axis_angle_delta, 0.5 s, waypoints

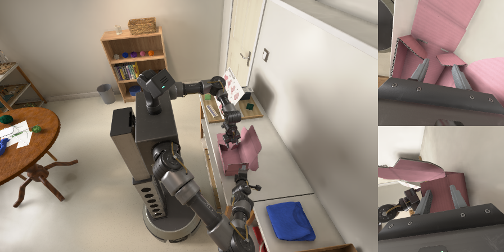R 499 -168 117, 47 75 -48, -7 -50 -86, 45. L 518 65 81, 20 1 -98, 98 8 20, 57. Base. Camera 107 -677 1127, 10 69 -72, 98 -20 -5

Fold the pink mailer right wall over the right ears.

right position: 0.4 4.4 -2.2; rotation: -0.92 -0.17 -0.36 20.8; gripper: 5.6
left position: -0.6 0.1 -1.1; rotation: 0.05 -0.18 0.98 4.8; gripper: 4.1
base: 0.0 0.0 0.0
